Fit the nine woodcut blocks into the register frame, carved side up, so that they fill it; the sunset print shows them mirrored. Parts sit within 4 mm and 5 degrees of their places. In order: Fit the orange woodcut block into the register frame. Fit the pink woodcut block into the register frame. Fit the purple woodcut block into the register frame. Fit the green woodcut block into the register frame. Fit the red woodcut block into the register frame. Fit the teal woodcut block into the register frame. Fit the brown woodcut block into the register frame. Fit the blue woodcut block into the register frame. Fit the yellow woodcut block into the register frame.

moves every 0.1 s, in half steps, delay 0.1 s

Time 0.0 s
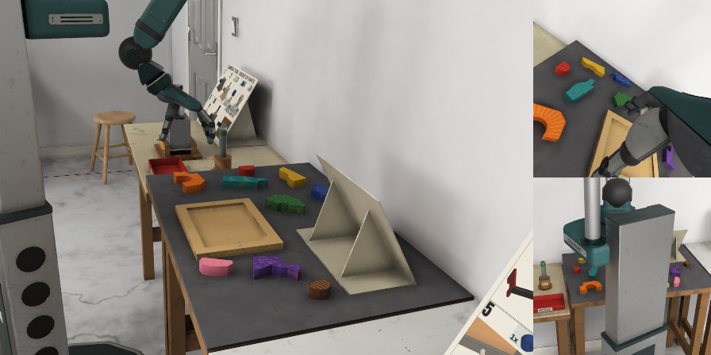C521 R453595555500600500600500508096t515488623i521606624m504606625e467465553

hold
R500506500
R500518500e500520500
R500536500e500536500
R500548500e500550500
R500552500e502554500
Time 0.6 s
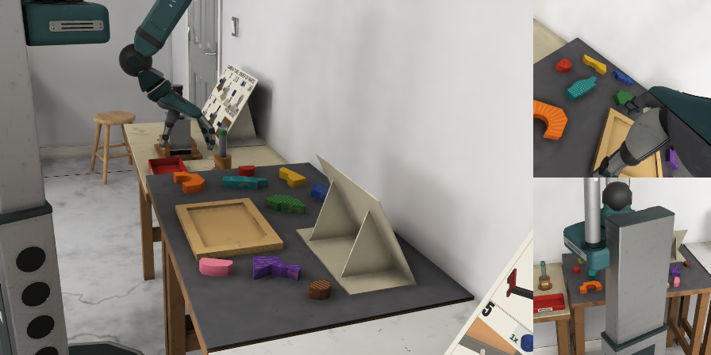C521 R453601555500600500600500508096t515488623i521606624m504606625e467469553

R500548500e502550500
R500540500e500540500
R500526500e496522500
R500510500
hold
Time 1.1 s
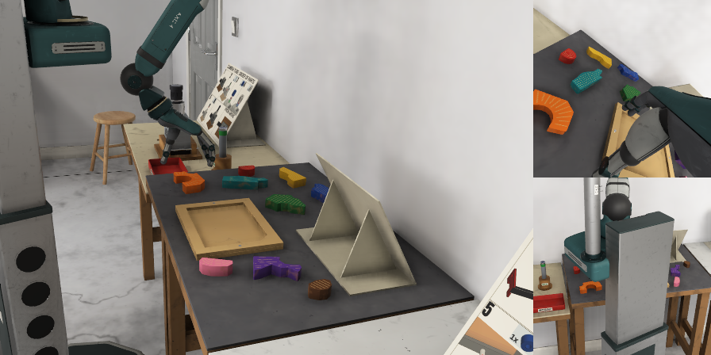C521 R453611555500600500600500508096t515488623i521606624m504606625e467480553

hold
hold
hold
B500500502
B500500507
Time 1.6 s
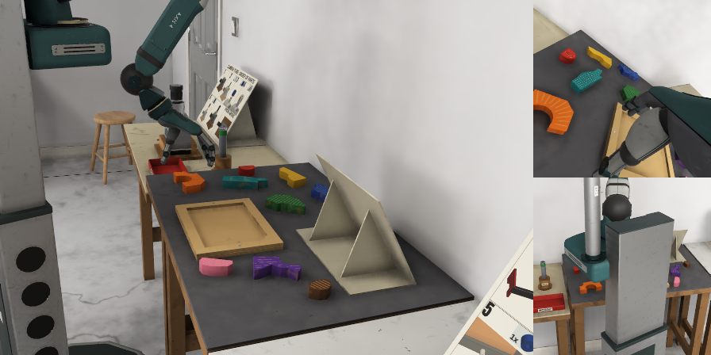C521 R453611555500600500600500509096t515488623i521606624m504606625e467480553

B500500517
B500500527
B500500537
B500500545
B500500553
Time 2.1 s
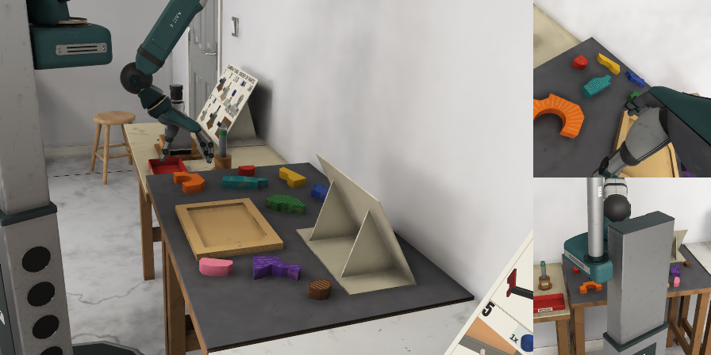C521 R450611563500600500598500519096t515488623i521606624m504606625e464480562

R500500502 B500500560
B500500567
B500500573
R498500500 B500500578
B500500581
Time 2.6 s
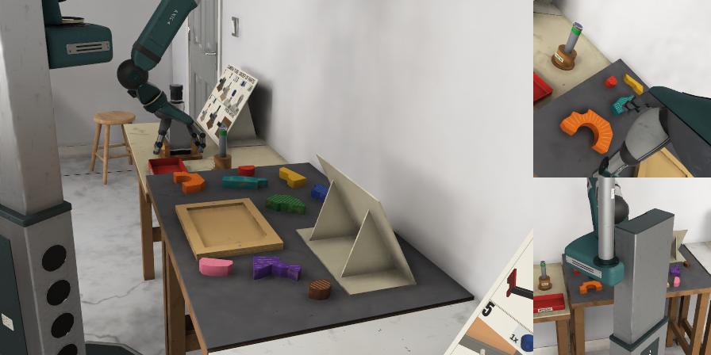C521 R441611582500600500591500542096t515488623i521606624m504606625e455480584

B500500584
B500500585
B500500586
B500500585
B500500583
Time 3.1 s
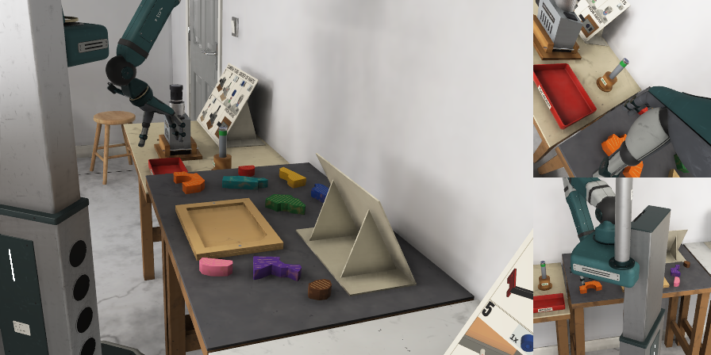C521 R424611600499600500574500568096t515488623i521606624m504606625e437480607

B500500579
B500500576
B500500571
B500500565
B500500557
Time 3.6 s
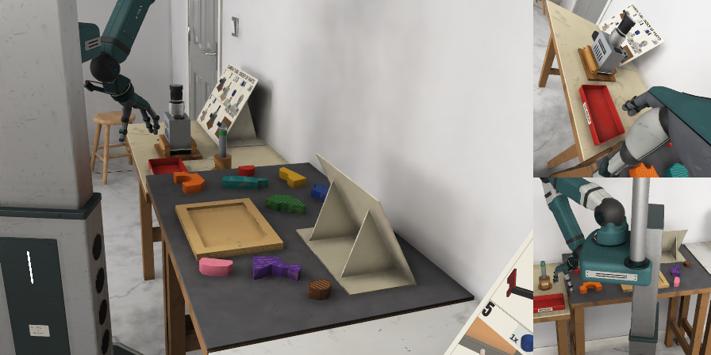C521 R405611611499600500553500585096t515488623i521606624m504606625e416480621

B500500550
B500500541
R502500500 B500500532
B500500523
B500500514
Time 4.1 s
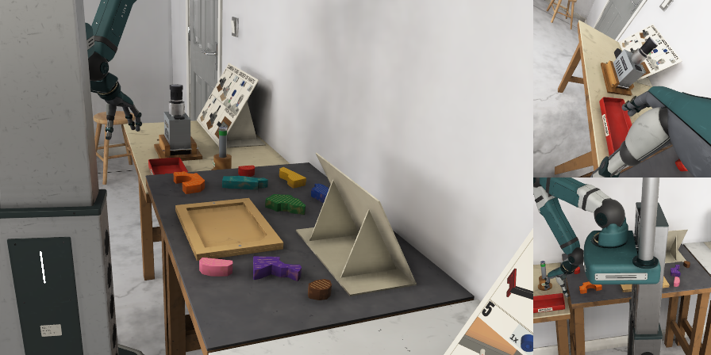C521 R395611615500600500541500591096t515488623i521606624m504606625e404480626

B499500505
B494500500
B486500499
B476500499
B467500500
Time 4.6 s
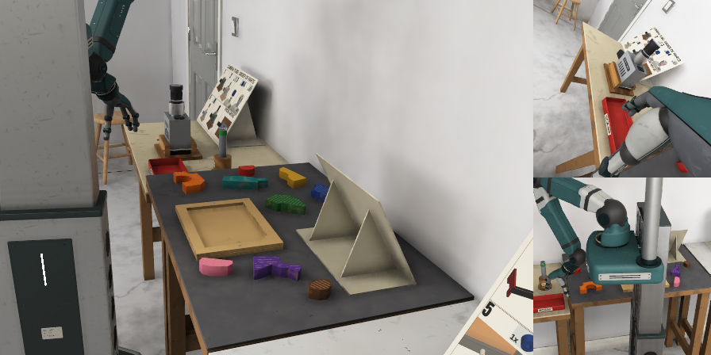C521 R395611610500600500540500592096t515488623i521606624m504606625e404480621

B459500500
B452500500
B446500500
B440500500
B435500500
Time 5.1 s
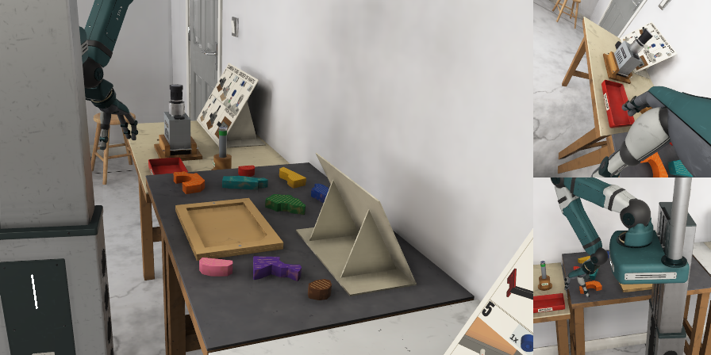C521 R400611585500600500540500592096t515488623i521606624m504606625e409480596

B431500500
B428500500
B427500500
B426500500
B427500501
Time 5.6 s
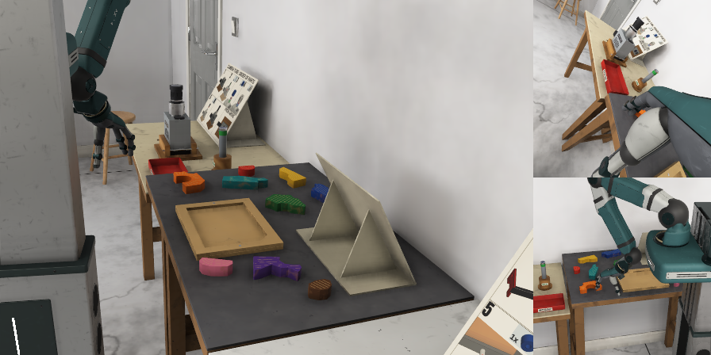C521 R406611552500600500540500592096t515488623i521606624m504606625e414480567

B428500501
B431500500
B435500500
B440500500
B446500500
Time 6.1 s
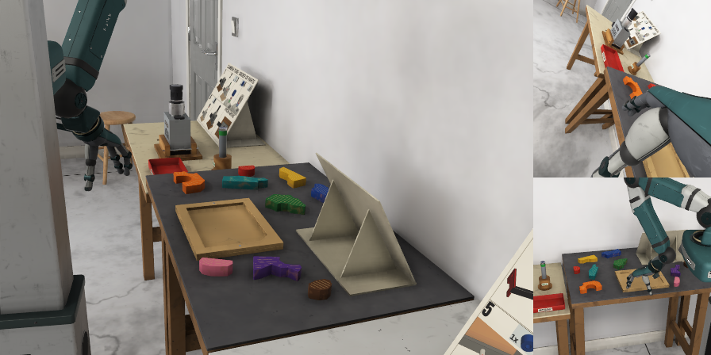C521 R412611517500600500540500592096t515488623i521606624m504606625e421480531

B453500500
B460500500
B468500500
B477500500
B486500500
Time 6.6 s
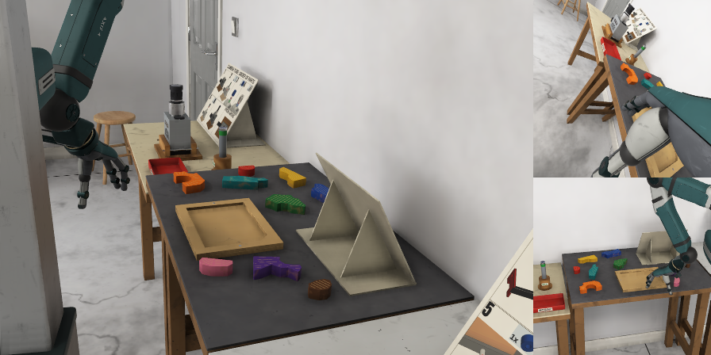C521 R416611496500600500540500592096t515488623i521606624m504606625e425480508

hold
hold
B500500500
Rm500498500
Ri498500500m500481499
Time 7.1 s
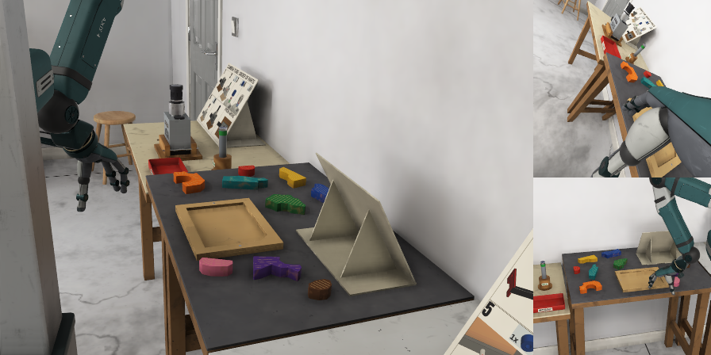C521 R417611494500600500540500592096t515488623i521606624m504606625e426480505

Ri496500500m500456485
Ri495500500m501445462
Rm502460457
Ri498500500m502483469
Rm501496487
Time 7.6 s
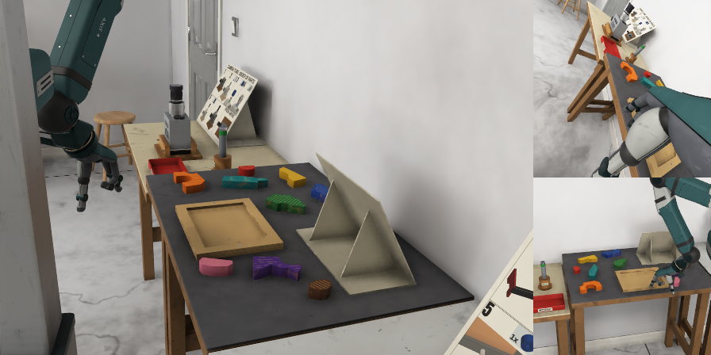C521 R417611493500600500540500592071t515488623i516604624m506544582e426480505

Rm500499493
Rt500501500i500499500
R503506508t500512501i500489501m500500497
R508514517502504502500t500514501i500488501
R515520537504508504500t500514501i500485501
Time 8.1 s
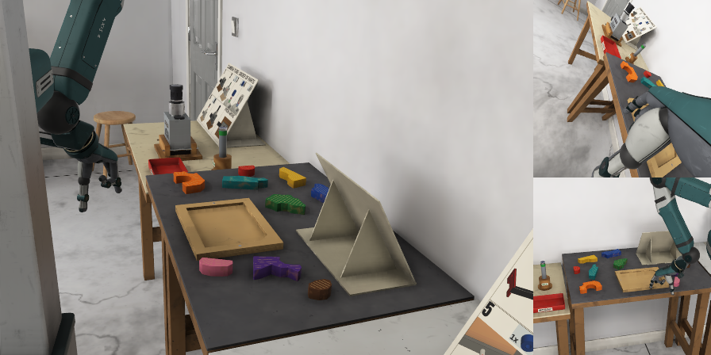C521 R417612495499600501541500591057t515498624i516595625m506544575e426481505

R525518556505512506500t500513500i500486500
R533516575507514507500t500502500i500498500
R540514589509518509500t500514500i500488500m500500498
R543514599511520511500t500505500i500496500m500500499
R545512603511520511500m500500501
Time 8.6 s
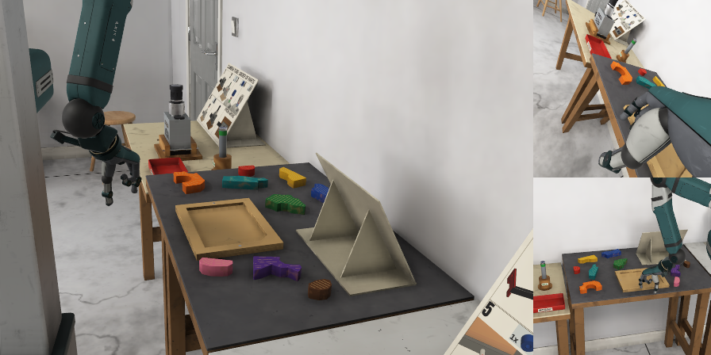C521 R425616512493600507551498586036t515511625i516581626m506544574e426480504

R545512603511518511500t500507499i500492499m500500501
R545512601511518511500t499500500i500501500
R545512601511518511500t500499500
R545510603511518511500
R545510603511518513500
